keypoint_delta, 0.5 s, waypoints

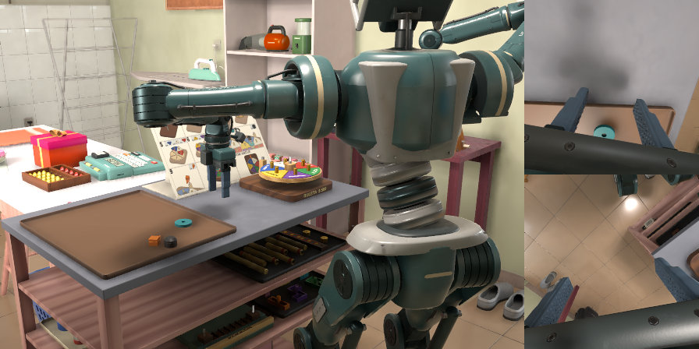R 474 281 1573, 0 100 0, -97 0 -26, 110. L -121 454 1403, 0 100 0, 56 0 -83, 61. Base. Camera 530, 0 28 96, 100 1 0

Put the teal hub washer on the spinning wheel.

R500500500500500500500500500 L410537426 B500500500
